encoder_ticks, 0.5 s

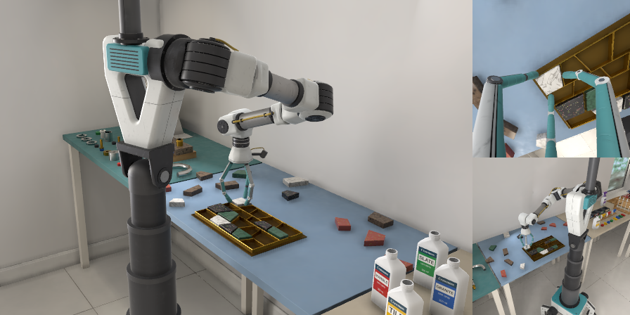R joints 72 19 -108 102 66 -71 -101, 471 28 32, 0 0 -100, -98 -20 0, 60, tips 0 -38 199, 30 17 199, -31 18 199. Torso joints 490. Base. Camera -891 -990 752, 75 58 -31, 61 -79 0
2862,2270,815,3214,2801,1239,894,60,0,-38,199,30,17,199,-31,18,199,490,0,0,2048

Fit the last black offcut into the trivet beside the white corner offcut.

2900,2288,843,3173,2864,1231,789,71,0,-41,199,36,20,199,-36,21,199,490,0,0,2048
